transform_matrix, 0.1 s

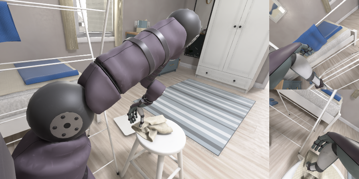R 260 -601 491, -18 17 -97, 98 9 -17, 50, tips 15 9 139, 21 74 140, 4 74 140, -13 75 136, -27 77 121. L 536 -101 1007, 0 0 -100, -100 0 0, 114, tips 15 24 137, 21 -109 141, 4 -109 140, -13 -110 136, -28 -111 118. Camera -192 -141 1024, 65 -62 -44, -66 -75 6
right matrix: -0.060 0.981 -0.184 0.260 0.982 0.092 0.167 -0.601 0.181 -0.170 -0.969 0.491; gripper: 0.050; thumb: 0.015 0.009 0.139; index: 0.021 0.074 0.140; middle: 0.004 0.074 0.140; ring: -0.013 0.075 0.136; little: -0.027 0.077 0.121
left matrix: 0.001 -1.000 0.000 0.536 -1.000 -0.001 0.001 -0.101 -0.001 0.000 -1.000 1.007; gripper: 0.114; thumb: 0.015 0.024 0.137; index: 0.021 -0.109 0.141; middle: 0.004 -0.109 0.140; ring: -0.013 -0.110 0.136; little: -0.028 -0.111 0.118

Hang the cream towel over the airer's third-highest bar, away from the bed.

right matrix: -0.063 0.980 -0.188 0.260 0.982 0.094 0.163 -0.601 0.178 -0.175 -0.968 0.491; little: -0.027 0.078 0.121
